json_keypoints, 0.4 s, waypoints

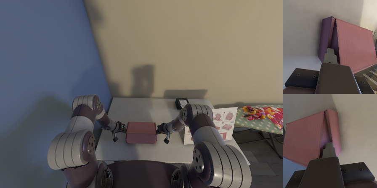R 390 -118 878, 19 46 -87, 2 -88 -47, 0. L 395 136 879, 19 -46 -87, -3 -88 47, 0. Base. Camera 25 2 1650, 73 1 -69, 2 -100 0
{"right": {"points": [366.9, -173.1, 981.8, 389.6, -108.9, 882.5, 390.0, -126.6, 873.1]}, "left": {"points": [372.3, 191.8, 983.3, 394.6, 127.2, 884.2, 395.1, 144.9, 874.8]}, "base": [0.0, 0.0, 0.000]}

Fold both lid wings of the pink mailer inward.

{"right": {"points": [384.7, -188.0, 985.9, 405.3, -129.8, 882.5, 406.3, -148.1, 874.4]}, "left": {"points": [373.0, 210.3, 992.9, 390.3, 150.2, 890.0, 392.5, 168.3, 881.7]}, "base": [0.1, 0.0, 0.000]}
